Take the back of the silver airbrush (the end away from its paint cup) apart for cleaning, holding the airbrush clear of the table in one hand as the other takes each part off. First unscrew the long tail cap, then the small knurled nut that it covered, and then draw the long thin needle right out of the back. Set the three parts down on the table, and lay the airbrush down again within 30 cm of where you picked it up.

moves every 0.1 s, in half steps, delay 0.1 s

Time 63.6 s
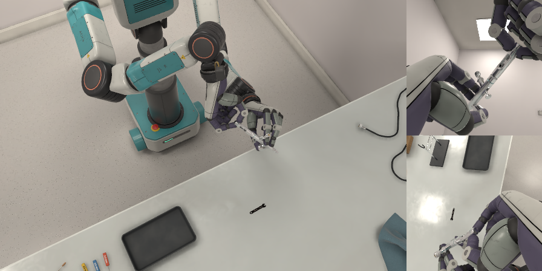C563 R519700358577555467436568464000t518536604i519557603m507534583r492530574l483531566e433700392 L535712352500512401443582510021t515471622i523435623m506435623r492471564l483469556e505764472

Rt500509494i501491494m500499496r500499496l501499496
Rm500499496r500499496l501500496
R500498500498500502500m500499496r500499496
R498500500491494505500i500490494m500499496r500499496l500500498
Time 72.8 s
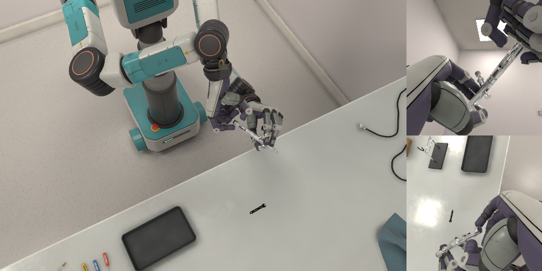C563 R520699358574557466433566465007t517529604i518568605m506536587r491532578l481532570e429688391 L535712352500512401444582510021t514471622i523435622m506434623r492471564l483469556e504764472

hold
R498500502
hold
Lt504476490
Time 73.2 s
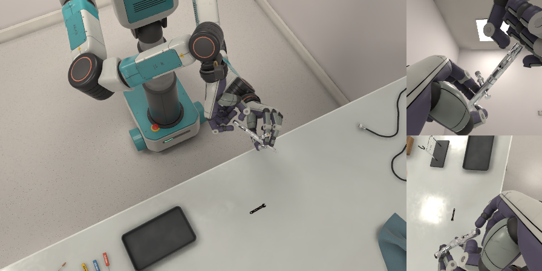C563 R519700358577554466436568464007t517529604i518568605m506536587r491532578l481532570e427692390 L535712352500512401444582510021t514471622i523435622m506434623r492471564l483469556e504763472

Rt500501500
Rt500504500i501497500
R500498500
Rt500503500i500497500
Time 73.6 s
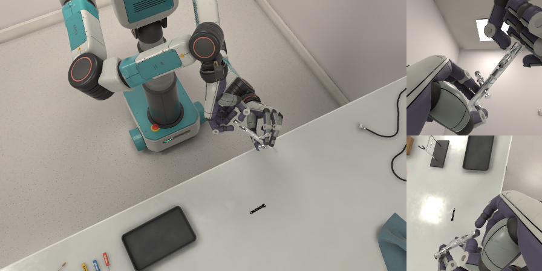C563 R519700358577554466436568464005t517531604i518566605m506536587r491532578l481532570e427692390 L535712352500512401444582510021t515471622i523435622m506434623r492471564l483469556e504763472

Rt500502500i500497499
R500498500i500496499
Rt500502500
Rt500502500i501497500
Rt500503500i501497500
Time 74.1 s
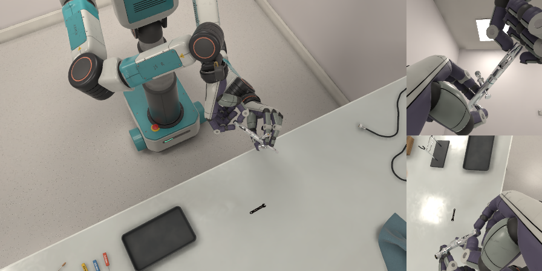C563 R519700358577554466436568464000t517535604i518561604m506536587r491532578l481532570e428692390 L535712352500512401444582510021t515471622i523435622m506434623r492471564l483469556e504763472

Ri500497499
Rt500497500i500496499
Rt500501498i500498498r500499499l501500500
Rt501505496i501496497m500498496r500499496l501499497
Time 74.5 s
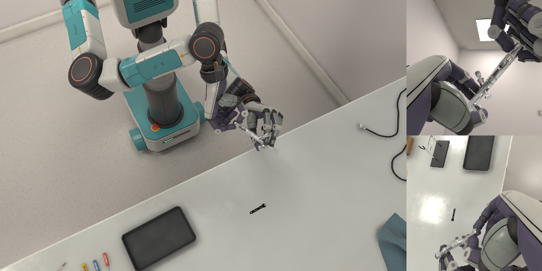C563 R519700358577554466436568464000t517535604i519559604m506536587r491532578l481532570e428692390 L535712352500512401444582510021t515471622i523435622m506434623r492471564l483469556e504763472

Rt501509495i501495496l502499496
Rt501507497i501494497m500498496r500499496
Rt501508497i502493497m500498496r500499496l502500496
Rm500498496r500499496l502500496
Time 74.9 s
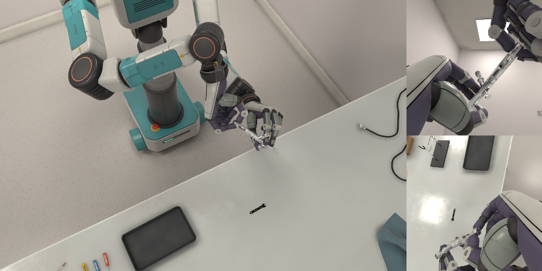C563 R519700358577554466436568464000t518537603i519558603m506535583r491531575l483531567e428692390 L535712352500512401444582510021t515471622i523435622m506434623r492471564l483469556e504763472

R498498502498498500500i501493496m500499496r500499496l501499496
R498498502492494503500m500499496r500499496l501499496
R498500500483488508500m500499496r500499496l500499496
R500500500472482513500m500499496r500499496
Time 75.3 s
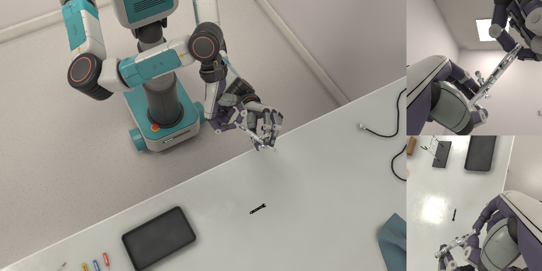C563 R519700358577554466436566461000t517537604i519558603m506533578r492529571l483530561e427692390 L535712352500512401444582510021t515471622i523435622m506434623r492471564l483469556e504763472

R498500500466478516500m500499496r500499496l500501498
R498498500462472517500m500500496r500500496
R498498500455468521500
R498500500451466522500
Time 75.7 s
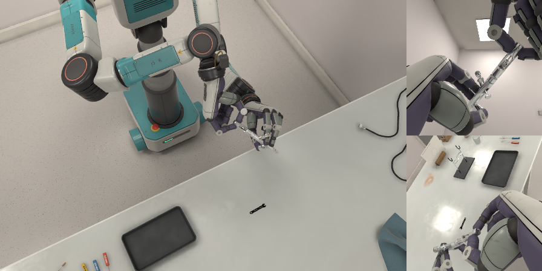C563 R519700358577554466439546436000t518537604i519558603m507532573r492528566l483531558e423692389 L535712352500512401444582510021t515471622i523435622m506434623r492471564l483469556e504763472

R498500500447462523500t501508495m500501498r500500497l501500500e459490493
R498498500442460527500
R498498498440458527500
R498498500438456526500e446494497
